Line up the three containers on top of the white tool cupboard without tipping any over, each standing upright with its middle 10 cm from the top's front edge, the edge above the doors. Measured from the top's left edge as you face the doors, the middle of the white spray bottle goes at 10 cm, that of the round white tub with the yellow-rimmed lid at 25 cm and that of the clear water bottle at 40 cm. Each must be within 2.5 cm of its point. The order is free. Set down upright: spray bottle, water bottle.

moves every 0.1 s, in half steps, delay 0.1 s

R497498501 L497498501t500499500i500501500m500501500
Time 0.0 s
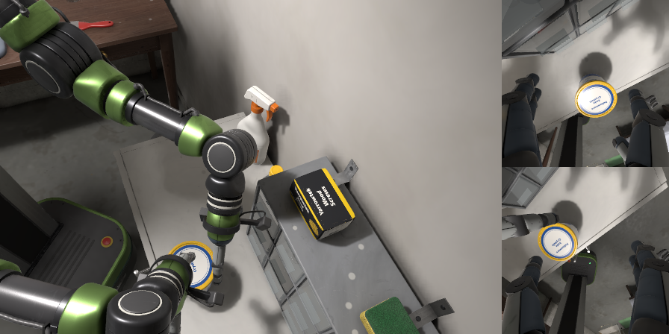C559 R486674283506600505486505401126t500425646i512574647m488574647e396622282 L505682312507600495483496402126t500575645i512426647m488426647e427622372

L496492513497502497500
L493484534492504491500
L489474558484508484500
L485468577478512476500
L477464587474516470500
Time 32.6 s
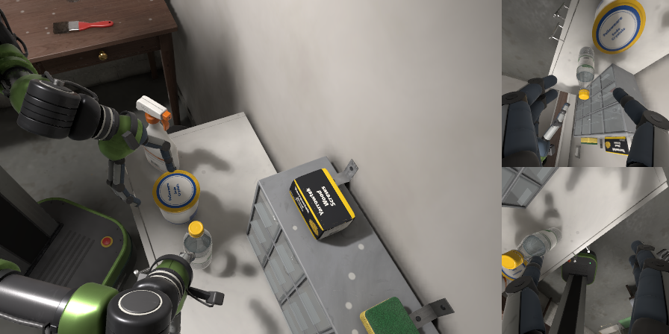C559 R486674283506600505486506401126t500425646i512574647m488574647e396622282 L466665336538587469564500577082t500550645i512451647m488451646e375644398

done
